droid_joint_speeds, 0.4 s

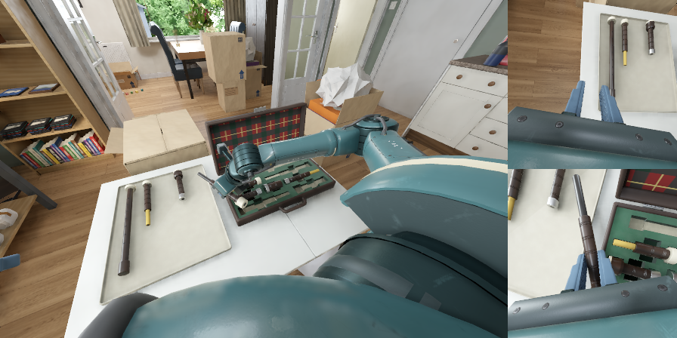R joints 69 56 -87 123 -131 67 56, 454 -178 101, 46 14 -88, 29 -96 -1, 19. L joints 28 65 -19 135 -119 81 32, 432 257 219, 58 -19 -79, -32 -95 0, 25. Torso joints 356. Base. Head -35 43. Camera 98 -47 540, 60 -41 -68, -57 -82 0

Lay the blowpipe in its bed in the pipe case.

[0.02, 0.59, 0.00, -0.19, 0.77, -0.62, -1.56, 0.88, 0.00, 0.00, 0.00, 0.00, 0.00, 0.00, 0.00, 0.77, 0.000, 0.000, 0.000, 0.000, 0.00, 0.00]
